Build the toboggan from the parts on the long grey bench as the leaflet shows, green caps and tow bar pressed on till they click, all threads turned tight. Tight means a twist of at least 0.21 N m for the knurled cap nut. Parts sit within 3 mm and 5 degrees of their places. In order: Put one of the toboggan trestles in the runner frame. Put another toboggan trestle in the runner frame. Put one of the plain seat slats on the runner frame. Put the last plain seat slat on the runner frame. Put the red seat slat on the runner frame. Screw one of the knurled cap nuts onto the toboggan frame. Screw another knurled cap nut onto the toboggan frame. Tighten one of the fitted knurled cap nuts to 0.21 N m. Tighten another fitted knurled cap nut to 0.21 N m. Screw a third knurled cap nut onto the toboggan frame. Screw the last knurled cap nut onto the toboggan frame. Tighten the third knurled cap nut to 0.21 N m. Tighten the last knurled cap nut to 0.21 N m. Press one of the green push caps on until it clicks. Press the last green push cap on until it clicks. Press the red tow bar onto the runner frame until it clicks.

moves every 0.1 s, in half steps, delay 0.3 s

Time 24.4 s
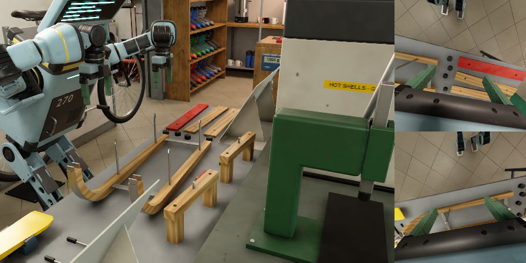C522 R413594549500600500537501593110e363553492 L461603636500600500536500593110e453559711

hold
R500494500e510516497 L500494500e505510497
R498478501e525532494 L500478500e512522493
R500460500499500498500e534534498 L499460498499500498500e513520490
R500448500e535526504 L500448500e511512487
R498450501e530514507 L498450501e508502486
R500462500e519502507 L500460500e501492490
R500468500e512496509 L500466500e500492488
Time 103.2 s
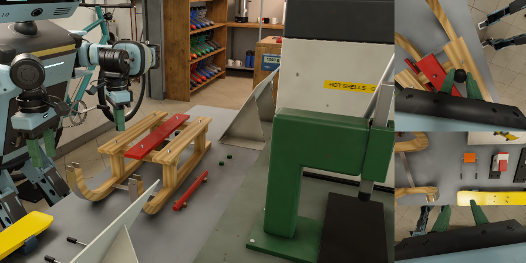C522 R407601442500600500482500402046e335558418 L437608517500600500451500587027e451564592

hold
hold
hold
hold
hold
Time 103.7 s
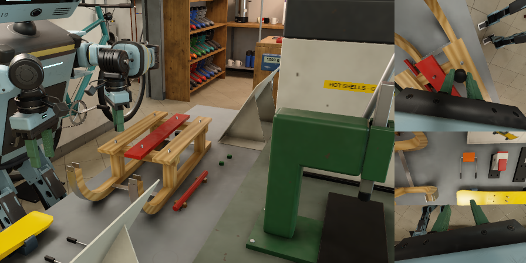C522 R407601442500600500482500402046e335558417 L437608517500600500451500587027e450564592

hold
L498510501
L498520504
L499524503
L500520500
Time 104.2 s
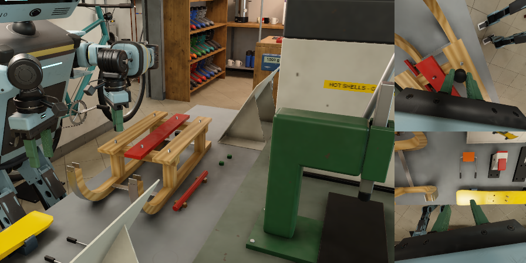C522 R407601442500600500482500402046e335558417 L437608517500600500451500587027e450564591

hold
hold
L500500500
hold
hold
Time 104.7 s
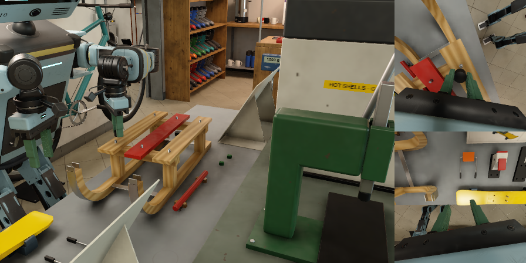C522 R407601442500600500482500402046e335558417 L437613517500600500451500587027e450567592

L497500499
L493502497
L492502495
L491504494
L492504495
L493506497
L496508498497500499500
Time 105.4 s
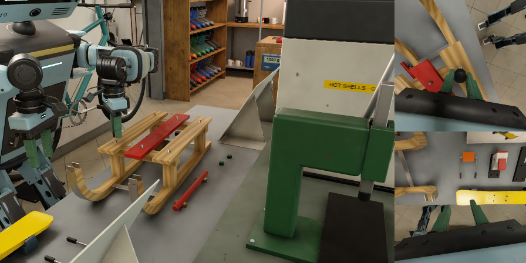C522 R407601442500600500482500402046e335558417 L436613517500600500451500587027e450567591

L499510498
L500510500500500500500
L500512500
L500512500
L500510500
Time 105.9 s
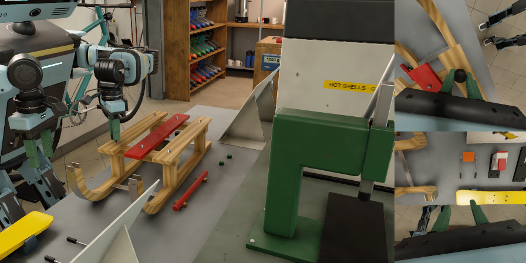C522 R407601442500600500482500402046e335558417 L434615516500600499451501587027e450568591

L500508500
hold
hold
L500504500500546500500
L500504500500592500500e501496502
L500504500500612500500
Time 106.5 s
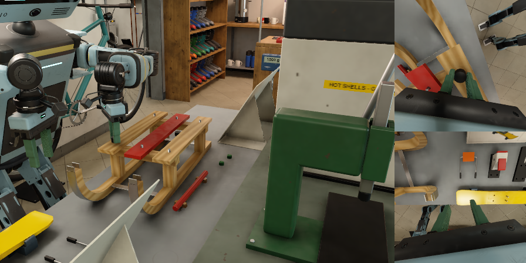C522 R407600442500600500482500402046e335558417 L434618516500600500451500587027e450569591

L502504499499612498500
L502504499499612498500
L502504499500614500500e500496500
L502504499500614500500
L502504499499614498500
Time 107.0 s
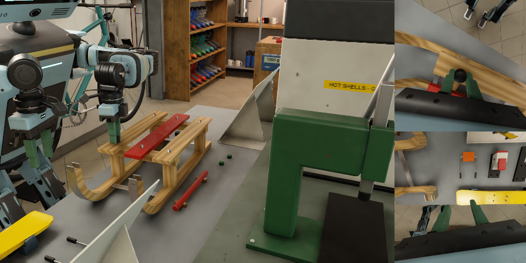C522 R407601442500600500482500402046e335558417 L434618516500600500522500597027e450569591

L501504497500614500500
L501504497500604500500e499496498
L501504497500566500500
L501504497500526500500
hold
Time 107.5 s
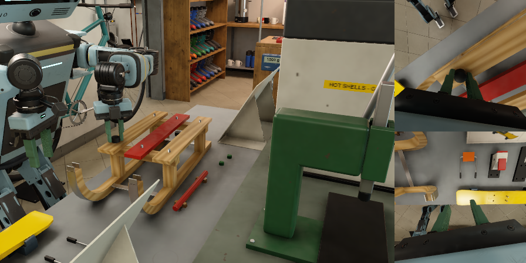C522 R407601442500600500482500402046e335558417 L434618516500600500596500529027e450569591

hold
L502500499
hold
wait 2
L500500500
hold
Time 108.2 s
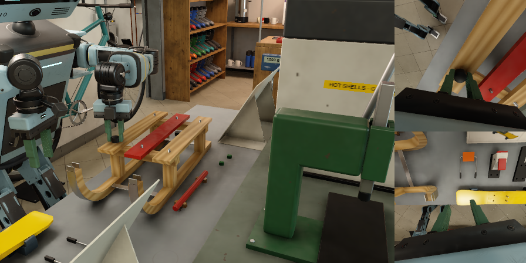C522 R407601442500600500482500402046e335558417 L434618516500600500600500500027e450568591

hold
hold
L500500500500500500523
hold
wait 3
L500490500
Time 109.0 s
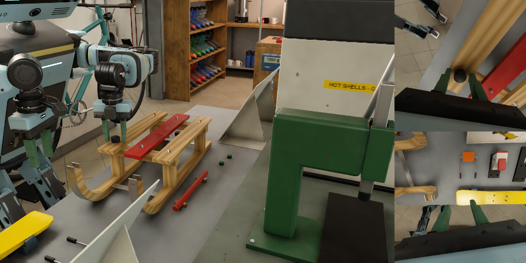C522 R407601442500600500482500402046e335558417 L434618516500600500600500500049e450568591

L502472499
L506464517500492500500
L514468548500478500500
L521480574500468500500
L524488584500466500500
L525494586500464500500e512496587
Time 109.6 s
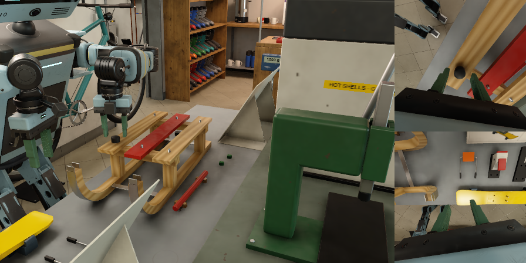C522 R407601441500600500482500402046e335558417 L435613517500600500600500502050e450565592

L524496587500464500500e506494588
L523496587501464502500
L523496587501464502500
L525496586501464502500
L525494586500464500500
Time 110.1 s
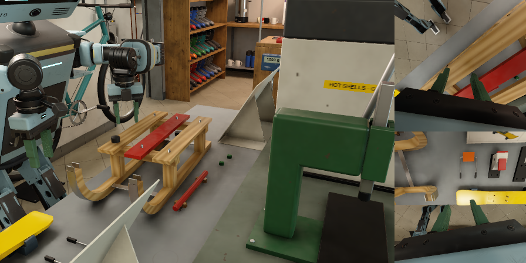C522 R407601442500600500482500402046e335558417 L441609539501600499594500533050e454564614

L524496587500464500500
L522496585501464502500e476496586
L525496586503464501500e471492582
L525496586502464499500
L525494586500464500500
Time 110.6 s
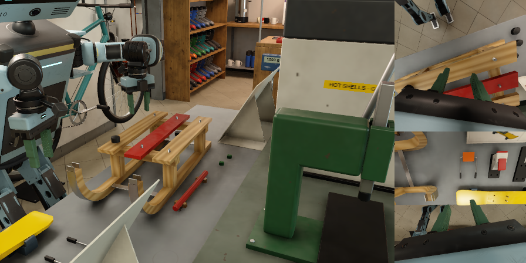C522 R407601441500600500482500402046e334558417 L447608560501600499580500560050e451565639

L525496586501464502500
L525496586501464502500
L524502587500464500500
L522510585500464500500
L524520584502464499500
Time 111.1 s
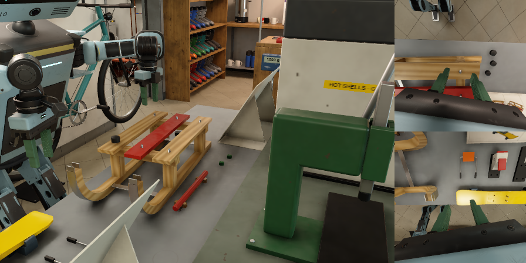C522 R407601442500600500482500402046e334558417 L454607586500600499552501585050e441564661

L525536581502466499500
L523556578500468500500
L518576567500472500500
L514590548500480500500
L509590530500488500500
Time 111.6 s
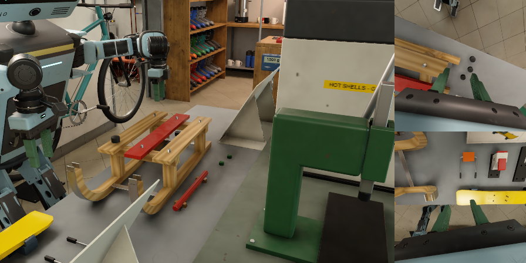C522 R407601442500600500482500402046e334558417 L460611609500600500521500598050e427566677

L505580516500494500500
L501562506
L500546500
L500528500
hold
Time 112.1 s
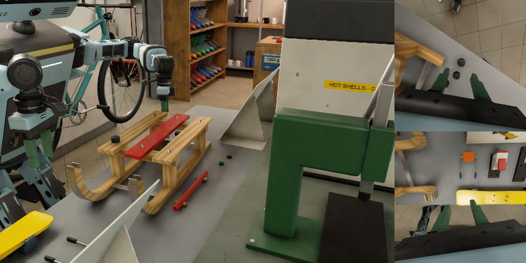C522 R407601442500600500482500402046e334558417 L464633621500600499504501600050e420570683

hold
hold
L500500500500498500500
hold
hold
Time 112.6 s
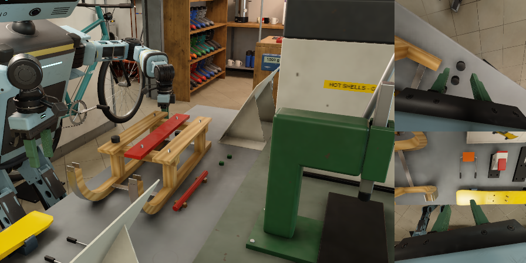C522 R407601442500600500482500402046e334558417 L464640621500600499504501600050e420572683

L500518500e505496497
L498538501
L500548500502502499500
L498550501
L498544501
